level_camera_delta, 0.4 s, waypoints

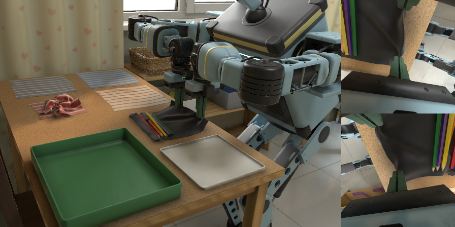R 53 464 1165, 1 100 -1, -86 0 -52, 2. L 126 460 1072, 1 100 -1, 86 0 51, 2. Base. Camera 506, 2 40 92, 100 -5 0

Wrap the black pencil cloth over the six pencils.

R504524502500500500503 L505525503500500500502
